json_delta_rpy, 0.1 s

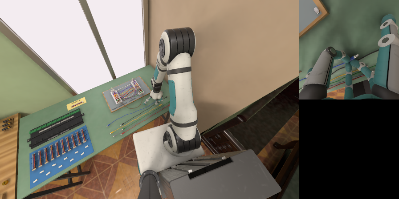R 460 -35 8, -6 -1 -100, -94 -33 6, 4, tips 0 -10 132, 106 -34 135, 7 8 133, -6 7 133, -106 -34 135. Base. Camera 9 166 832, 50 -15 -85, -29 -96 0

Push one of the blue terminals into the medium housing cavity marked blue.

{"arm": {"position": {"x": 2.1, "y": 4.3, "z": 20.3}, "rotation": {"roll": 1.1, "pitch": -1.7, "yaw": 4.5}, "grip": 0.00, "index": {"index_x": -2.5, "index_y": 0.7, "index_z": 1.8}, "little": {"little_x": 2.6, "little_y": 1.0, "little_z": 2.1}}}
